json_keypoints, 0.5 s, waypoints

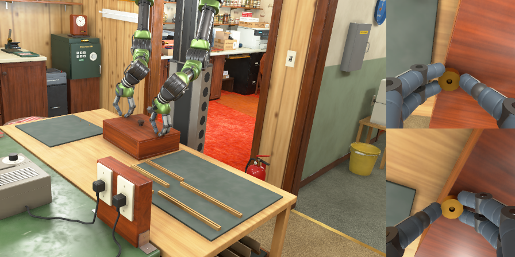R 513 48 110, 1 1 -100, -31 95 0, 17, tips 0 -18 145, 12 17 146, -12 15 146. L 583 327 111, 0 0 -100, -9 -100 0, 17, tips 0 18 145, 12 -15 146, -12 -17 146. Base. Camera 1782 1247 675, -80 -50 -34, -55 83 9
{"right": {"points": [511.9, 47.6, 230.2, 518.6, 30.9, 110.1, 507.2, 65.8, 110.3], "thumb": [0.0, -17.8, 144.8], "index": [11.5, 16.6, 146.5], "middle": [-11.5, 15.4, 146.1]}, "left": {"points": [582.4, 326.7, 230.6, 581.3, 308.4, 110.6, 584.7, 344.8, 110.6], "thumb": [0.0, 17.7, 144.8], "index": [11.5, -14.9, 146.0], "middle": [-11.5, -16.9, 145.9]}, "base": [0.0, 0.0, 0.000]}

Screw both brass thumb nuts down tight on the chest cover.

{"right": {"points": [513.6, 47.5, 233.2, 527.4, 32.5, 113.2, 500.2, 63.0, 113.2], "thumb": [0.0, -19.8, 144.8], "index": [11.5, 18.6, 146.5], "middle": [-11.5, 17.4, 146.1]}, "left": {"points": [583.6, 327.0, 232.9, 590.2, 306.6, 113.0, 576.6, 346.1, 112.8], "thumb": [0.0, 19.7, 144.8], "index": [11.5, -18.0, 146.2], "middle": [-11.5, -19.0, 145.9]}, "base": [0.0, 0.2, 0.000]}
